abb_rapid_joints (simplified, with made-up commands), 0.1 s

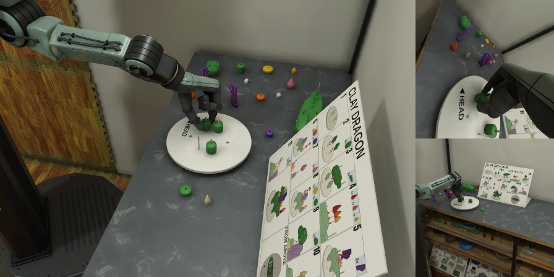R joints 43 1 93 29 -63 -77, 501 -274 51, 13 -32 -94, 93 37 0, 10, tips 20 35 148, 21 76 150, 8 54 76, -13 52 67. Torso joints 778. Base. Camera 251 -992 715, 24 68 -69, 94 -34 -1
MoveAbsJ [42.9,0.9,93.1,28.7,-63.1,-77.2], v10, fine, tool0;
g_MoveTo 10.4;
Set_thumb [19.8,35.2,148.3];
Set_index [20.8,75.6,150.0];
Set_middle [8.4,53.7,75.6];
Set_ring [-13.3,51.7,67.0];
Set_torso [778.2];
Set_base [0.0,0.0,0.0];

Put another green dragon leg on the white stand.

g_MoveTo 9.3;
Set_thumb [19.8,34.2,148.3];
Set_index [20.8,76.6,150.0];
Set_middle [8.3,53.4,75.7];
Set_ring [-13.3,51.8,66.9];
